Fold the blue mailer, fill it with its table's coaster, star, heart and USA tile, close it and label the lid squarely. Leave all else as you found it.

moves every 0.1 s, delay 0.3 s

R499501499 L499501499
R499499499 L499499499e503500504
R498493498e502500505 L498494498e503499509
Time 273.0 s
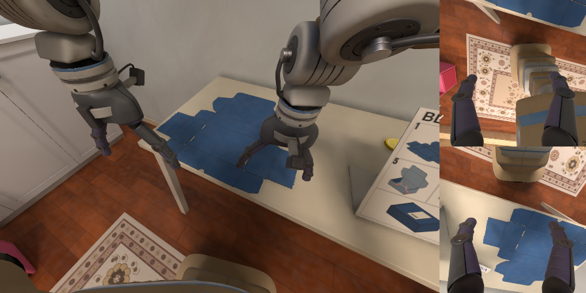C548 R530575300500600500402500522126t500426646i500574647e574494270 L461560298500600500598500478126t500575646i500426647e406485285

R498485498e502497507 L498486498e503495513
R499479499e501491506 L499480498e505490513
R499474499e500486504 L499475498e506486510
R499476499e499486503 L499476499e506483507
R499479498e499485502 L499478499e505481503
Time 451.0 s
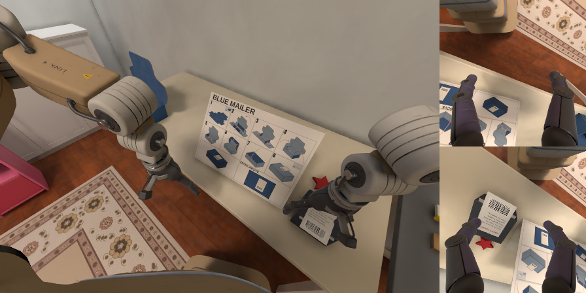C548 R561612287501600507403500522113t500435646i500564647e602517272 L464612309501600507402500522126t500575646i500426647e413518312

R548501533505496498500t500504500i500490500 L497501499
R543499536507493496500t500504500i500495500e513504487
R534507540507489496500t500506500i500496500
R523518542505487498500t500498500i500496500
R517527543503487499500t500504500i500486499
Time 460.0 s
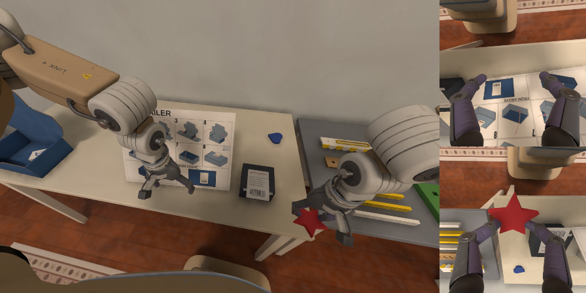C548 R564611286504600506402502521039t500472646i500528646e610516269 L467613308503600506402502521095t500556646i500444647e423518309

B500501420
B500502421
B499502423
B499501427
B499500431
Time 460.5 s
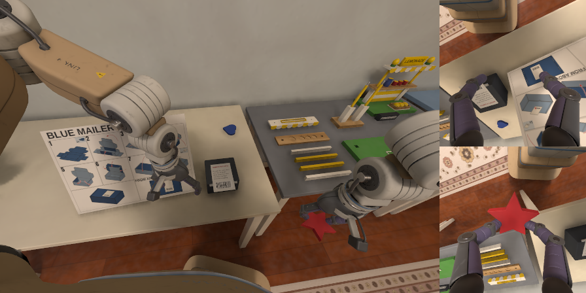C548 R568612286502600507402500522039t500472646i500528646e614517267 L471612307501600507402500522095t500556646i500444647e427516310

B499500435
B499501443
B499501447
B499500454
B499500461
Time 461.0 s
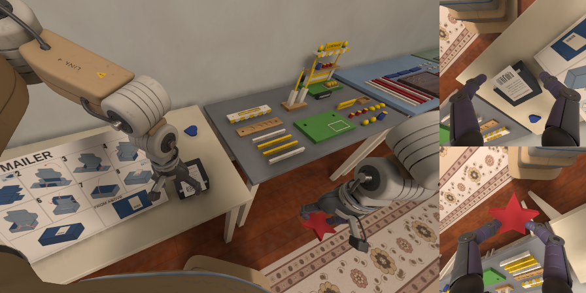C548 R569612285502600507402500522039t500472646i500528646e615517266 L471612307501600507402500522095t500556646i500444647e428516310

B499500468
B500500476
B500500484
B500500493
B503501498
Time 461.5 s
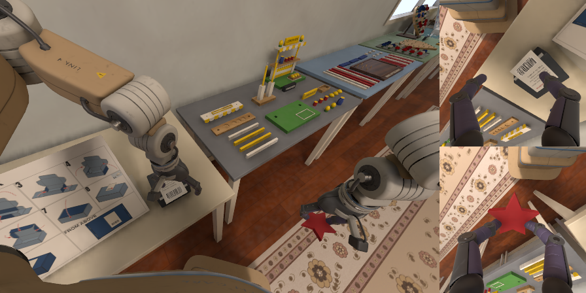C548 R569612285502600507402500522039t500472646i500528646e615517266 L471612307501600507402500522095t500556646i500444647e429516310

B511503500
B520504500
B527506500
B530506500
B528506500
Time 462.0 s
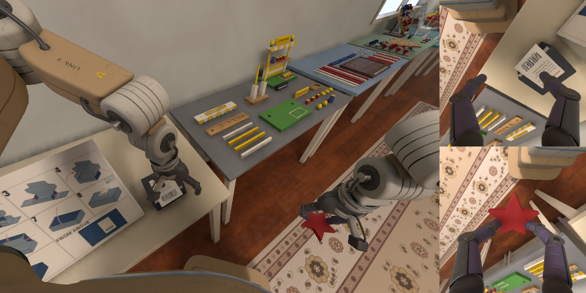C548 R569612286502600507402500522039t500472646i500528646e615517268 L471612308502600507402500522095t500556646i500444647e429516312

B521504500
L502499495 B511502500
hold
hold
hold
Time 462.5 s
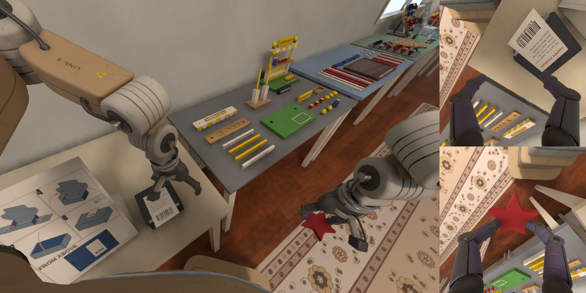C548 R569612285502600506402500522039t500472646i500528646e616517265 L471612307502600507402500522095t500556646i500444647e429516309

hold
hold
hold
hold
R501501498 L486503516501502500500
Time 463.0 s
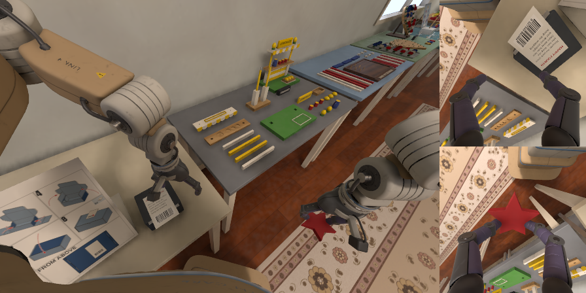C548 R569612286502600507402500522039t500472646i500528646e615517267 L472612307502600507402500522095t500556646i500444647e429516311

L471507535502505499500
L464509542502506499500
L465509543502506500500
R502501497 L469508543503506500500
L470508544504506500500e473509491
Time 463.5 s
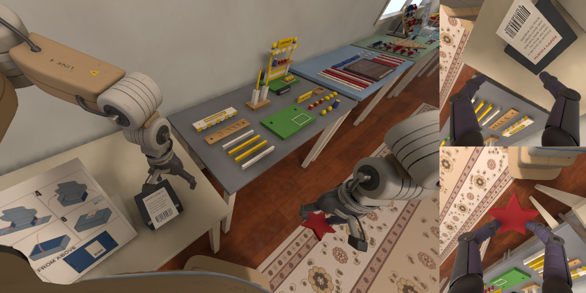C548 R568612286502600507402500522039t500472646i500528646e615517267 L465613315503600508403501525095t500556646i500444647e420518310

L470508544504506500500
L471508544504505500500
L471509543504505500500
L472509541503505500500e499519503
L473509539502505500500
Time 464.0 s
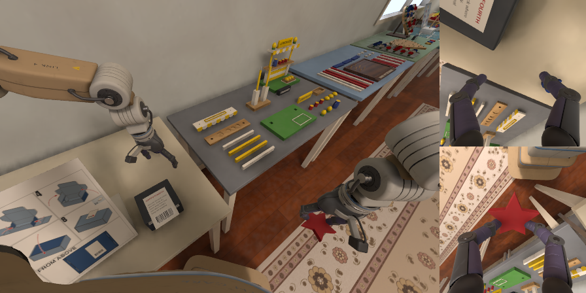C548 R569612285502600507402500522039t500472646i500528646e616517266 L447618340505599511407500536095t500556646i500444647e406523305

L473510537502504499500
L473510536502504499500e520526511
L475510532501503499500e530528514
L486507518
L498501505502501500500
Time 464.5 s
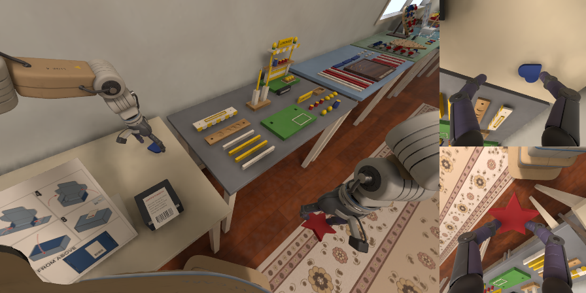C548 R569612285502600507402500522039t500472646i500528646e616517266 L431624363507599514410500544095t500556646i500444647e406529306

hold
hold
hold
hold
hold
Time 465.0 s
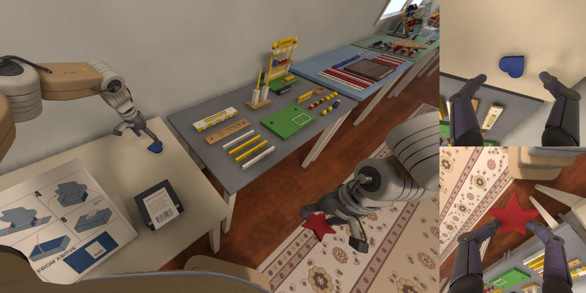C548 R569612285502600507402500522039t500472646i500528646e616517266 L424626373508599515412500548095t500556646i500444647e411534309

hold
L503500493
L504499493
hold
hold
L504515496499500500500t500496500i500502500
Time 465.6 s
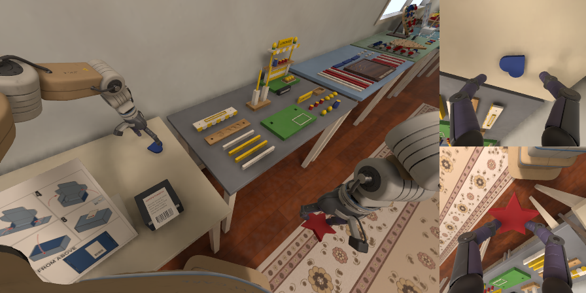C548 R569612285502600507402500522039t500472646i500528646e616517266 L424626373508598515412500547095t500556646i500444647e411534309

L507529498499501500500t500492500i500505500
R502501499 L507532498499502500500t500494500i500505500
L504527496t500498500i500505500
L502524493i500505500
L501519491t500499500i500505500
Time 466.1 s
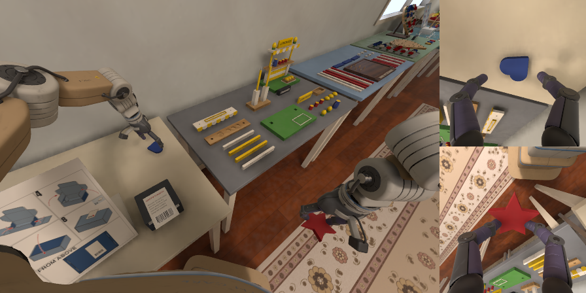C548 R569612285502600507402500522039t500472646i500528646e616517266 L426633375509599514413501549087t500551646i500447647e415538311

L501511491t500498500i500505500
Lt500497500i500505500
Lt500497500i500505500
Lt500497500i500505500
Lt500497500i500505500
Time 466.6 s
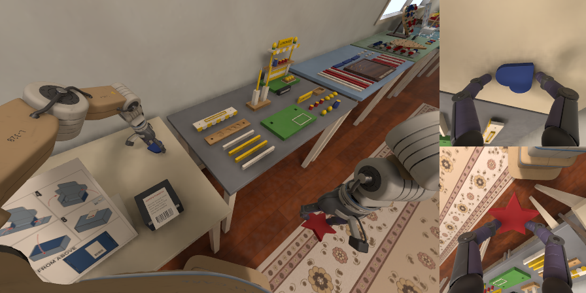C548 R569612285502600507402500522039t500472646i500528646e616517266 L427643376509599514413501550078t500549646i500454646e422548312

Lt500497500i500505500
Lt500497500i500505500
Lt500495500i500505500
Lt500495500i500505500
Lt500497500
Lt500491499i500515498
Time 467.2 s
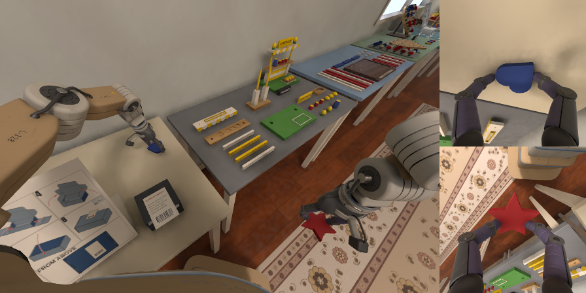C548 R569612285502600507402500522039t500472646i500528646e616517266 L427643376509599514413501550066t500544646i500461646e422548312

Lt500484498i500525495
Lt500482497i500528493
Lt500480497i500528493
L500499489i500528493
hold
L500500489
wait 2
L501485489
L502470489
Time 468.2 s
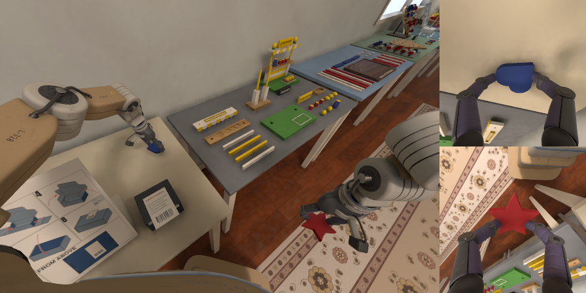C548 R569612285502600507402500522039t500472646i500528646e616517266 L427643376509599514413501550061t500541646i500463646e422548312

L506464483499498500500e492485500
L514465474e485485496
L522471463498497501500
L530476455497497502500
L533479453497497502500
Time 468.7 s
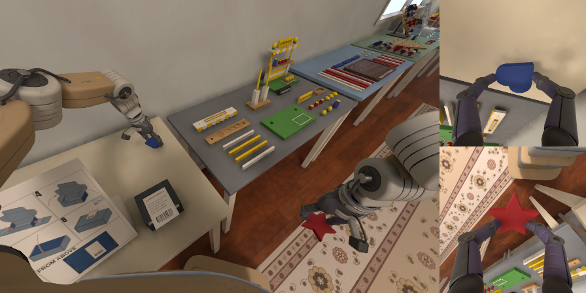C548 R569612285502600507402500522039t500472646i500528646e616517266 L428631374509599515413500549061t500541646i500463646e416540311

L534480454497497501500
L534480452497496501500e500491499
L534482452497496501500e507485501
L534486451496496501500e510482502
L534489448496495501500e513485503
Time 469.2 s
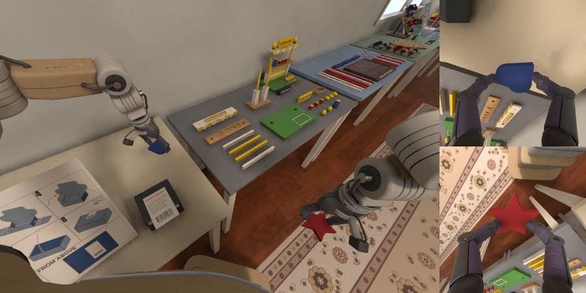C548 R569612285502600507402500522039t500472646i500528646e616517266 L444618352506599513410499544061t500541646i500463646e405531306

L533493447497494500500e515488503
L532497446497493500500e516493504
L531501447497492500500e519497505
L530504448497492500500
L526503459497492500500
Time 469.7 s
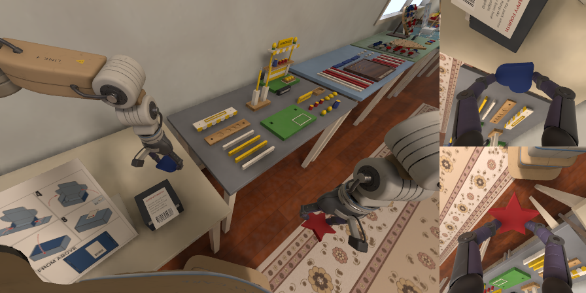C548 R569612285502600507402500522039t500472646i500528646e616517266 L460611327503599511406499535061t500541646i500463646e412521307

L521502471497493501500e513501504
L513501484e503500501
hold
hold
hold
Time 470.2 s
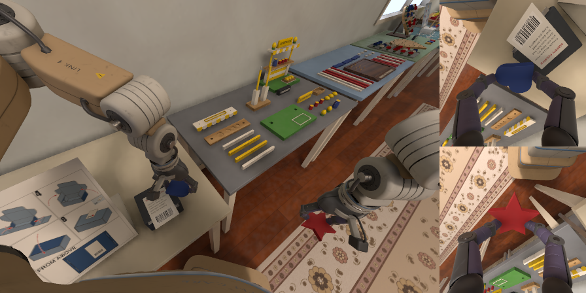C548 R568612285502600507402500522039t500472646i500528646e615517266 L472612307501600508402500522061t500541646i500463646e428518311

hold
hold
L503500498
L503500498500499500500
hold
L502500497500500500500
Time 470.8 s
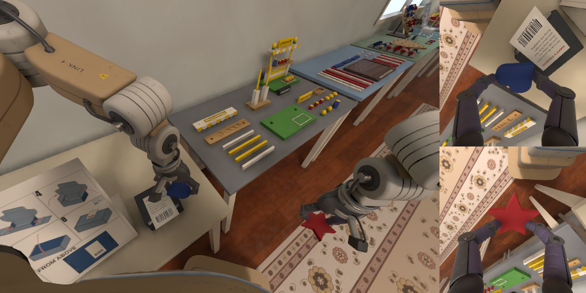C548 R568612285502600507402500522039t500472646i500528646e615517266 L472612307501600507402500522061t500541646i500463646e430518311

hold
B499500501
B493501509
B480502523
B466502538
B454502553
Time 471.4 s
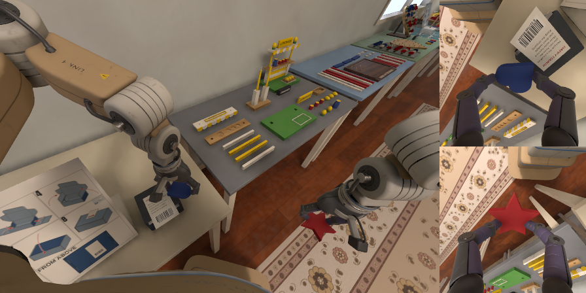C548 R568612285502600507402500522039t500472646i500528646e615517266 L473612306501600507402500522061t500541646i500463646e430518311

B446502562
B441502568
B440502569
L504501500 B441502568
B447502561
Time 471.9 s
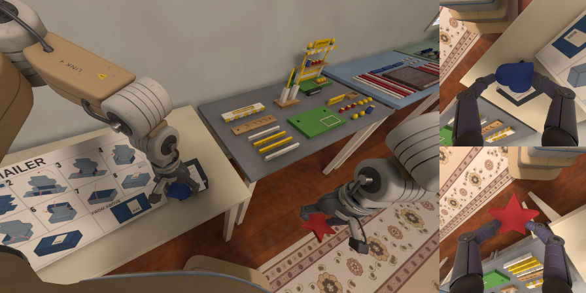C548 R568612285502600507402500522039t500472646i500528646e618517266 L473612306502600507402500522061t500541646i500463646e433517315

B457503549
B468501536
B482499518
B495502505
B500506500
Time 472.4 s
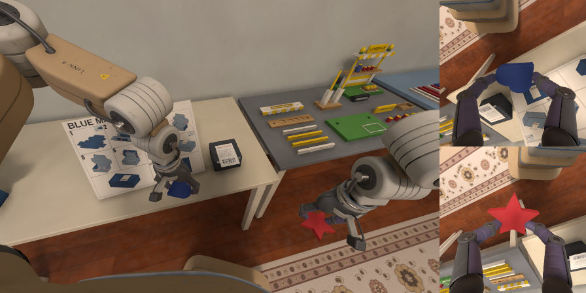C548 R566613287501600508402499522039t500472646i500528646e610518271 L470612309501600508402499522061t500541646i500463646e426519318

L501500498 B501511501
B500516504
B499521506
B498526507
B497531509
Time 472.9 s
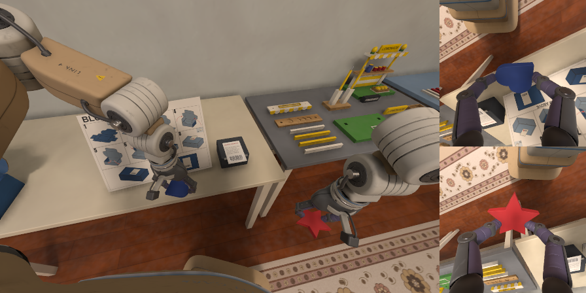C548 R564613288502600507402500522039t500472646i500528646e608518271 L469613309501600507402500521061t500541646i500463646e422520313

B496535510
B495540511
B495545512
B494549514
B493552515
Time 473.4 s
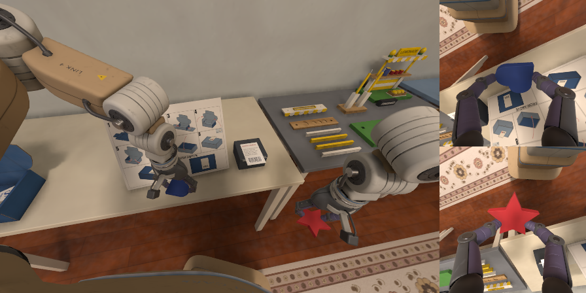C548 R565613289502600507402500522039t500472646i500528646e610518272 L469613310501600507402500522061t500541646i500463646e424520314

B492554516
B492558517
B491562518
B491566518
B491567518
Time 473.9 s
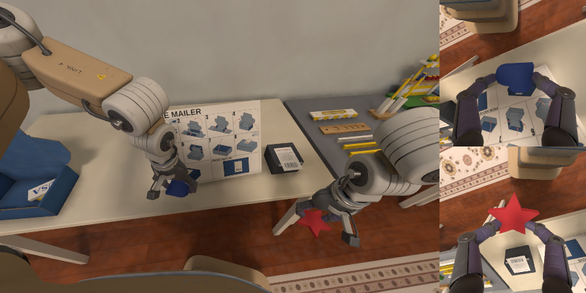C548 R566612287502600507402501522039t500472646i500528646e614517269 L470613309502600507402500522061t500541646i500463646e428519312

B492567519
B492571520
B492572520
B491572519
B491572519
